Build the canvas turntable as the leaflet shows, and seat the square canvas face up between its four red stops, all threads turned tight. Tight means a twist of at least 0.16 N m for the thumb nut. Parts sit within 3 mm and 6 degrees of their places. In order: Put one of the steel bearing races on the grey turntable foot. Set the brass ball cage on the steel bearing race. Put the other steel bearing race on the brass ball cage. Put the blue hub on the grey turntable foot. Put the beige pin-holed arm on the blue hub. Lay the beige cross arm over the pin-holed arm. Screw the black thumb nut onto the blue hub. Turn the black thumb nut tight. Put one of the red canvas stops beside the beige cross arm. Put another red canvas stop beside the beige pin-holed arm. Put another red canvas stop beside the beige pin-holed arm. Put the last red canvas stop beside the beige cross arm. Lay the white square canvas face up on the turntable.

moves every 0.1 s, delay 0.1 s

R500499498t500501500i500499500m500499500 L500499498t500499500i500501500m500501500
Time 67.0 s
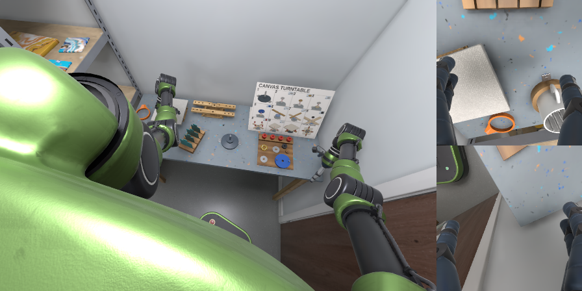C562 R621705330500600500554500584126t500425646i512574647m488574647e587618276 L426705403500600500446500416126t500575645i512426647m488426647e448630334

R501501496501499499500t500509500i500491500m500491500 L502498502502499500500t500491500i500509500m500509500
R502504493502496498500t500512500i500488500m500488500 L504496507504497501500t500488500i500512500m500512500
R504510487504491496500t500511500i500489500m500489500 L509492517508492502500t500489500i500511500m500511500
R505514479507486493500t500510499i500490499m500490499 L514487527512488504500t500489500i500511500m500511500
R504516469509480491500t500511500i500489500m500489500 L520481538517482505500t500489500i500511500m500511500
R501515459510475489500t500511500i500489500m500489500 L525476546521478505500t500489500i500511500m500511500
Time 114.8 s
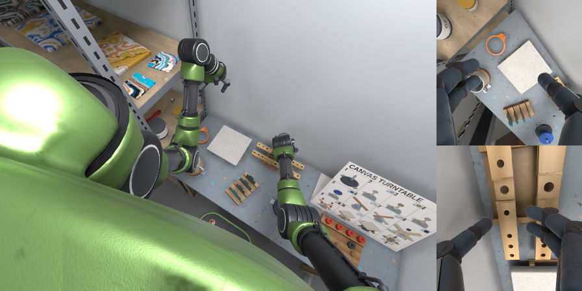C562 R579721362505600506446508417042t500470646i512528646m488529646e555638262 L491637393491598519598504521074t500546645i512455647m488455647e465641317

hold
R500503500
R500507501500499501500
R499513503
R500518503
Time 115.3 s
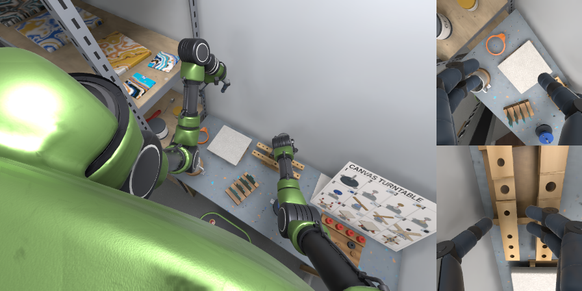C562 R579722362504600506446508416042t500470646i512528646m488529646e556638263 L491637393491598519598504521074t500546645i512455647m488455647e465641317

R500521502
R501520501501500500500
R501515500
R501509499
R500503499
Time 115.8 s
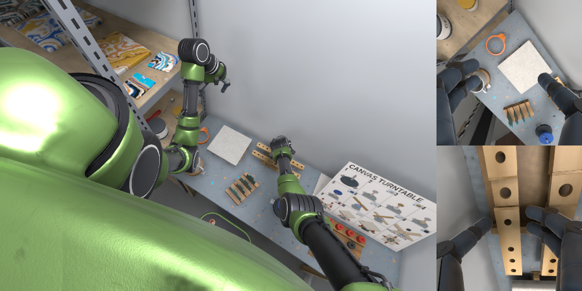C562 R579730364504600507446508416042t500470646i512529646m488529646e557634269 L491637393491598519598504521074t500546645i512455647m488455647e465641317

R500501498
hold
hold
hold
Rt500505500i500496500m500496500
hold
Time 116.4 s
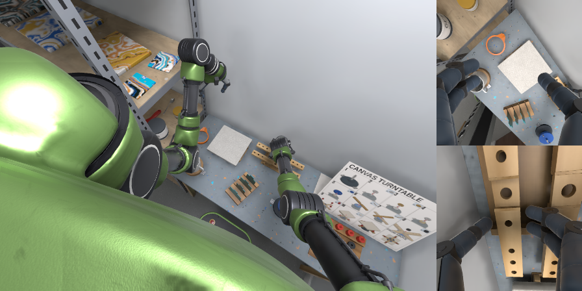C562 R579731364504600507446508416042t500470646i512528646m488529646e557633271 L491637393491598519598504521074t500546645i512455647m488455647e465641317

Rt500505500i500496500m500496500
Rt500505500i500496500m500496500
Rt500505500i500496500m500496500
Rt500505500i500496500m500496500
Rt500502500i500496500m500496500
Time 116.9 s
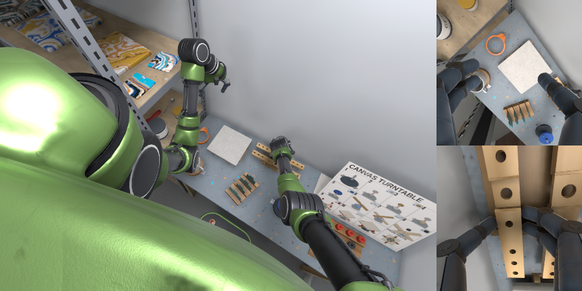C562 R579731364504600507446508416028t500478646i512523646m488523646e557633271 L491637393491598519598504521074t500546645i512455647m488455647e465641317

R500498498t500504499i500498500m500498500
R500496498t500512496i500492498m500492498
R500493498t500520492i500486495m500486495
R500487496t500521491i500484494m500484494
R500481493t500520491i500482494m500482494
R499474485
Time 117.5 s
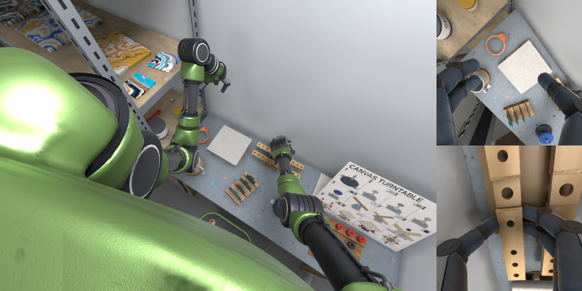C562 R579730363504600507446508416025t500481645i512522647m488522646e556634269 L491637393491598519598504521074t500546645i512455647m488455647e465641317

R498470475t500519492
R497465463
R497463453
R497462446
R497463443
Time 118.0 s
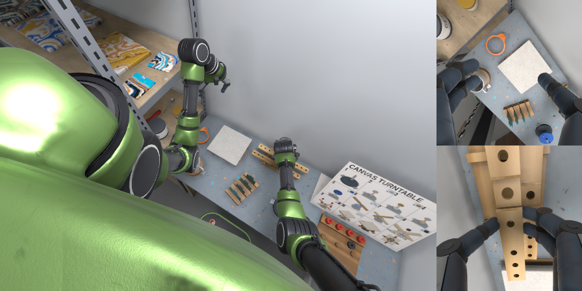C562 R578717353504600507446508416024t500481644i512522647m488522646e554644250 L491637393491598518598504521074t500546645i512455647m488455647e465641317

R497464442
R497467441
R496470439
R496474438
R496480436
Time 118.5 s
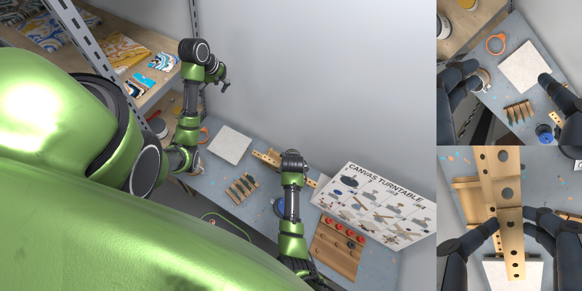C562 R577702329504600508446509416024t500481644i512522647m488522646e550650224 L491637393491598518598504521074t500546645i512455647m488455647e465641317

R496487436
R496499438
R497512442
R497526450
R498535459
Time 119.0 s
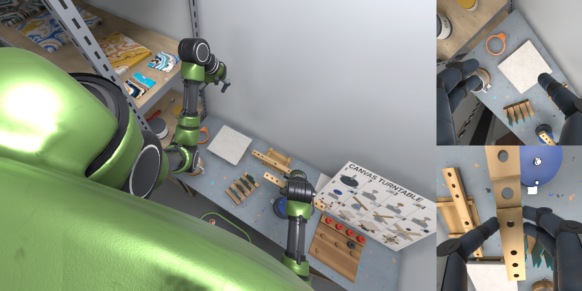C562 R575698303504600507446508416024t500481644i512522647m488522646e545648200 L491637393491598519598504521074t500546645i512455647m488455647e465641318

R498534471
R499527480
R499515489t500518493i500481493m500482494
hold
hold
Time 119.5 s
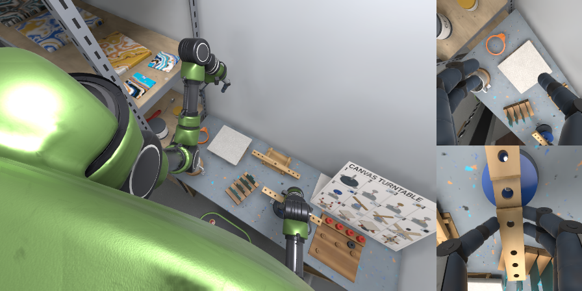C562 R574711291504600507446508416024t500481644i512522647m488522646e542645189 L491637393491598519598504521074t500546645i512455647m488455647e465640318

hold
R500500500
R500500500499501500500
R501500502498501500500
R501500503496501500500
R501501503495501500500
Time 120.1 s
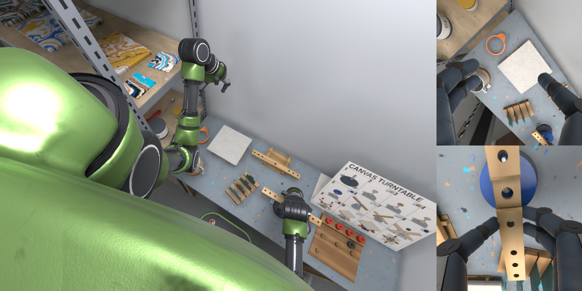C562 R574711291504600506445507416024t500481645i512522647m488522646e542645190 L491637393491598519598504521074t500546645i512455647m488455647e465641318

R501502502495501500500
R501504501
R500505500
R500507499
R500506499
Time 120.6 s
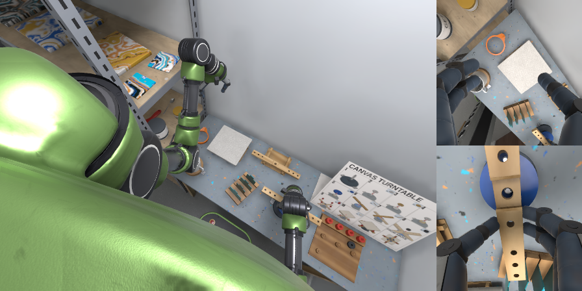C562 R575713292504600500445502417024t500481645i512522647m488522646e543646193 L491637393491598519598504521074t500546645i512455647m488455647e465640317

R500506499
R500506499
R500507499
R500507499
R499507499
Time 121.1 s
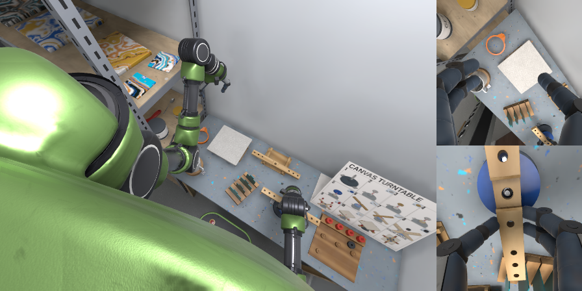C562 R575716292504600500445502417024t500481645i512522647m488522646e544647194 L491637393491598519598504521074t500546645i512455647m488455647e465641317

R499507499
R499507499
R500506499
R500506499
R500506499
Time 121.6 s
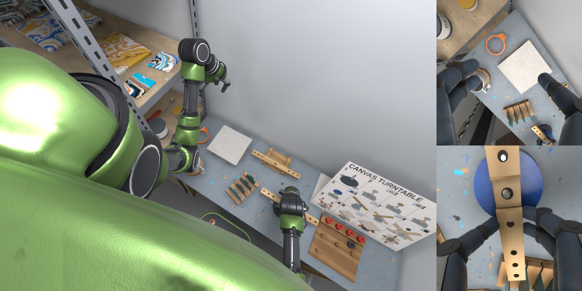C562 R575719292504600501445502417024t500481645i512522647m488522646e544647195 L491637393491598519598504521074t500546645i512455647m488455647e465641318

R500507499
R500505499
R500504499
hold
hold
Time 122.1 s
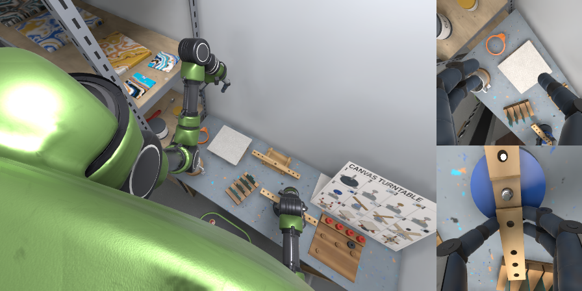C562 R575721292504600501445503417024t500481645i512522646m488522646e544647195 L491637393491598519598504521074t500546645i512455647m488455647e465641318

hold
Rt500509497i500490497m500491497
Rt500501500i500499500m500499500
Rt500499500i500502500m500502500
Rt500498500i500503500m500503500
R500497499t500497500i500504500m500504500
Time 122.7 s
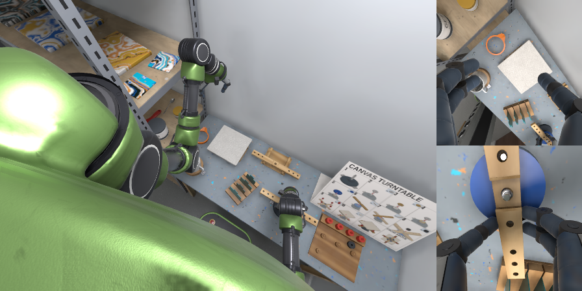C562 R575721292504600500445502417027t500479645i512522646m488523647e544647195 L491637393491598519598504521074t500546645i512455647m488455647e465641318

R499492501t500493500i500507501m500506500
R498485508t500493500i500508501m500504500
R497481518i500504500
R497482534i500501500
R496487547500500501500i500499500
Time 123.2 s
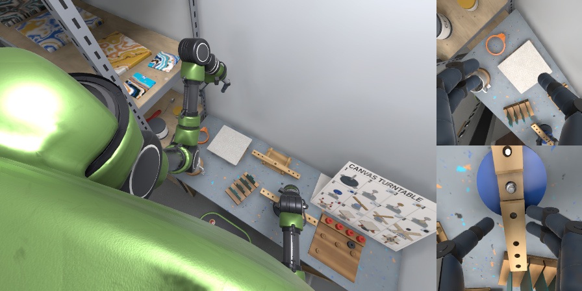C562 R574718295504600501445503417041t500471645i512530647m488529647e545647197 L491637393491598519598504521074t500546645i512455647m488455647e465640318

R495493557t500499500
R495497561
R494501563500500501500
R494503562500499502500
R494506562
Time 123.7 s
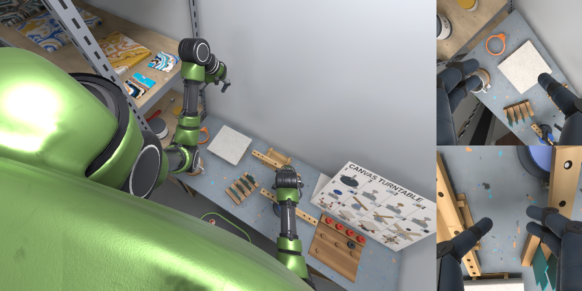C562 R573715318503600500445502417042t500470645i512529647m488529647e549650218 L491637393491598519598505521074t500546645i512455647m488455647e465640317

R495509561
R495511558500500501500
R496512553
R496510542
R497507529
